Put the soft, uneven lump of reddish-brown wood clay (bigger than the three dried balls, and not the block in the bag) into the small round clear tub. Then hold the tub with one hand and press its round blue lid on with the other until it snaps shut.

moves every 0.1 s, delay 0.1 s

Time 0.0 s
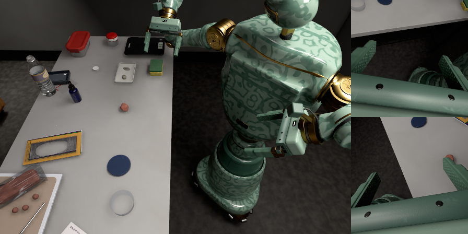C551 R488639438483563424403503524110e498668512 L554632339433565536544496590110e644640301

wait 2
R500499498
R498499495500500499500
R497500492500500498500e494497495
R496500490501500497500e490496492
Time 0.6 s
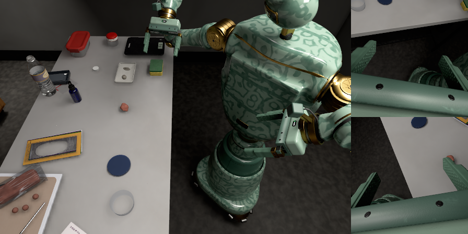C551 R487638436484563424403504524110e498668512 L554632339433565536544496590110e644640301

R494500487501500497500e489494492
R493500485502501496500e488492492
R493500483503501496500e486489491
R491501481503502496500e486488490
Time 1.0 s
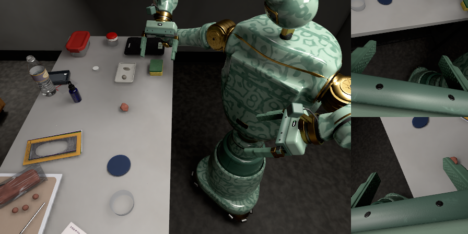C551 R484639429487567426404509525110e491663508 L554632339433565536544496590110e644640301

R490503480504503496500e486487490
R489504480504504496500e487485491
R487506481505506496500e487484491
R485508483506507497500e488483491
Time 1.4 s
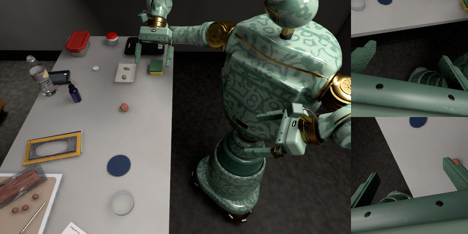C551 R480640421488572431405513530110e487658505 L554632339433565536544496590110e644640301

R484509485507508497500e490481494
R482510488507510498500
R480512492507511499500
R478513496507512499500e495483498
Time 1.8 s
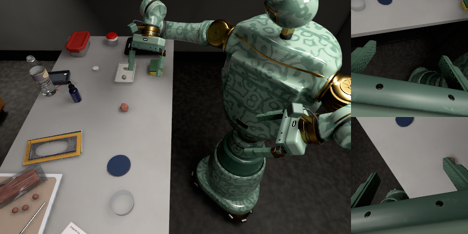C551 R471646415481580443412512546110e482648501 L554632339433565536544496590110e644640301

R477513499507513499500e497481502
R477514503506513500500e499483502
R477513506506513500500e500485504 L501499501
R478513509505513500500e501486504
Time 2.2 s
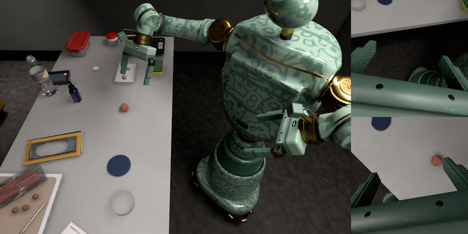C551 R462651415473585455421508561110e481643502 L554632339433565536544496590110e644640301

R479512511505512501500e502489506
R481511511504511501500e502491505
R484509511503510500500e502492504
R487508510503508500500e502494505
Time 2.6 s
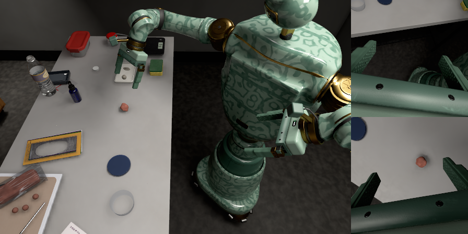C551 R453657419466588466433503574110e481638504 L554632339433565536544496590110e644640301

R490506509502506501500
R493503507502504501500
R497502504
R499500501500501500500
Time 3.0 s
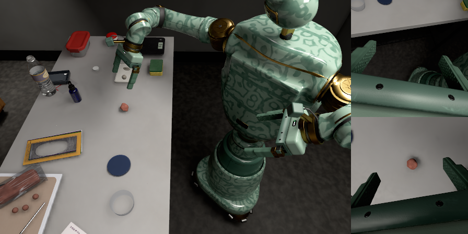C551 R449659423463589472439500579110e482636505 L554632339433565536544496590110e644640301

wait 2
R501500500
hold
R501501500 L500501500
R500506500e499505499 L500506500e500505499
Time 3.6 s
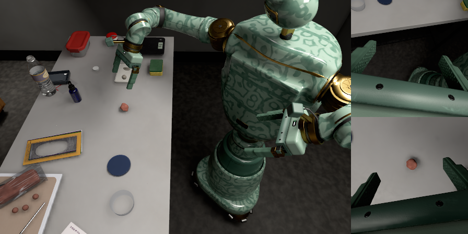C551 R449659423463588472440500580110e482636505 L554632339433565536544496590110e644640301

R500514499e498515499 L500514499e500512498
R500522499e498522499 L499521499e500519497
R499526500e499522500 L499525499e501522497
R500525501e499521501 L500525500500500500500e501523497
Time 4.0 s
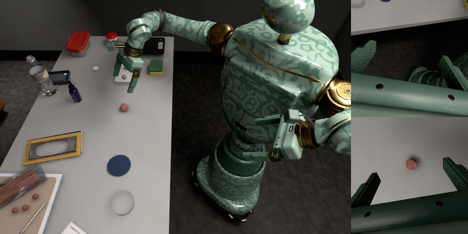C551 R449666422463589472440500580110e482641505 L554638339433565536544495590110e645645300

R501522501500500500500e499520501 L501523501e500521497
R501518500e499518500 L501519501e499519496
R501512500e498518499 L501512501e496516495
R501504501e498511499 L502504501e497509497
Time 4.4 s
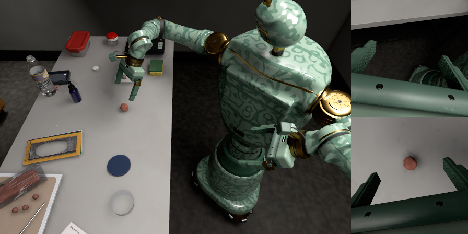C551 R449676422463589472440500580110e481650505 L554648339433565536544495590110e645655298

Re500503501
hold
hold
hold
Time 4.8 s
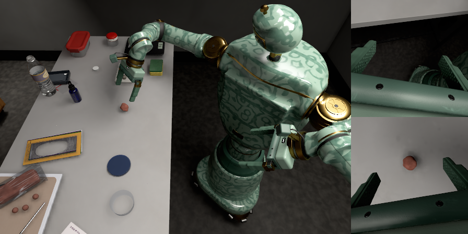C551 R449677423463589472440500580110e481653505 L554649339433565536544495590110e644657298

R499506499500500500460
R499513498500500501460
R497522496500500501461
R496529495
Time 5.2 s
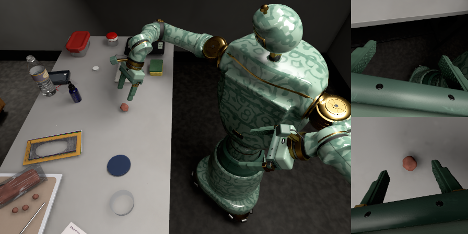C551 R449680422463588472440500580070e481653506 L554649339433565536544495590110e644657298

R495531494
R495529495
R495524496
R496516497
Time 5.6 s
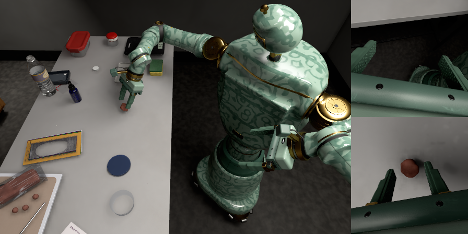C551 R447692420463588472440500580051e481656505 L554649339433565536544495590110e644657298

R498508499
R500502500
hold
hold
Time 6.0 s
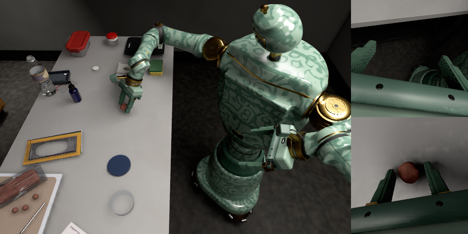C551 R445697419462588472440500580051e481657505 L554649339433565536544495590110e644657298

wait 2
R501500500500499500477
hold
R500499500500500500500
hold
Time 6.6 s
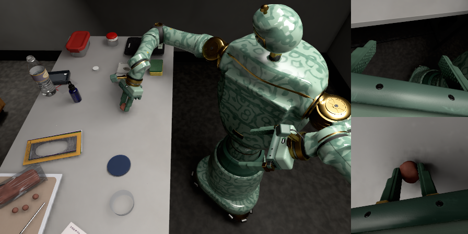C551 R446697419463588471439500579029e481657505 L554649339433565536544495590110e644657298

hold
hold
R501493501
R501484500500498500500
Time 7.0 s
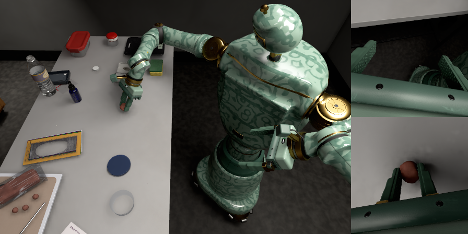C551 R446696419463588472439500580028e481657505 L554649339433565536544495590110e644657298

R501474495500496500500
R502470487500496499500
R504477471501495499500
R506487456501494500500
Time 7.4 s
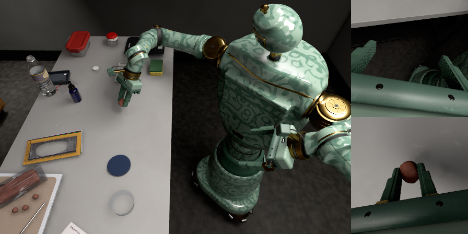C551 R446686415465589470435500576028e479658501 L554649339433565536544495590110e644657298

R507494449500494500500
R507498448500494500500
R507500448500494500500e488501453
R507501448500495500500e490491456
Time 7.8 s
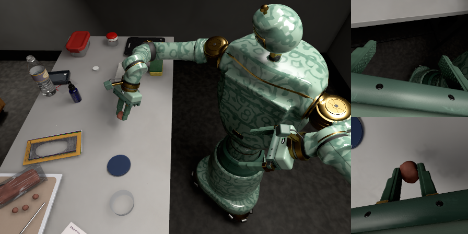C551 R449684393468589468428500570028e470664479 L554649339433565536544495590110e644657298

R507501448500495500500e493488457
R507500448499494500500e496489457
R507500449499494500500e499488458
R507501449500494500500e502490456
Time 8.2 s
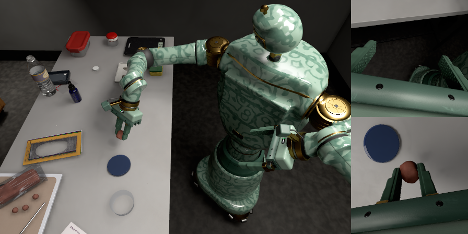C551 R452684370471589466423499563028e467660460 L554649339433565536544495590110e644657298

R506500448499495500500e506494454
R507500448499495499500e509492455
R507501449499494499500e512491455
R506501449499494500500
